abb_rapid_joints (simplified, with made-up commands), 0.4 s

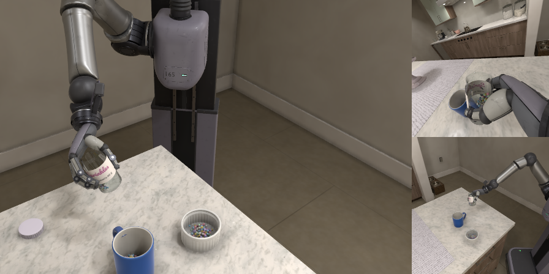R joints 141 14 15 95 -4 7 65, 658 -68 177, 45 77 -45, 75 -60 -27, 39, tips 14 13 104, 17 63 105, 3 66 105, -11 66 102. Torso joints 778. Camera 1256 171 704, -82 -5 -57, -9 99 4
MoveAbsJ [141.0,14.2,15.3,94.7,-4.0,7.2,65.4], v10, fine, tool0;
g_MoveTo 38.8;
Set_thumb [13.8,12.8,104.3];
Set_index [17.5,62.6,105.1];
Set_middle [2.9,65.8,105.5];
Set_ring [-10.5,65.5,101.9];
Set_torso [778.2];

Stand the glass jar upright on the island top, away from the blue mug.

MoveAbsJ [136.2,23.5,13.4,101.2,-20.8,17.2,52.1], v200, fine, tool0;
g_MoveTo 24.3;
Set_thumb [14.8,43.6,95.4];
Set_index [16.9,44.9,100.3];
Set_middle [3.7,54.7,102.8];
Set_ring [-10.0,61.5,101.2];
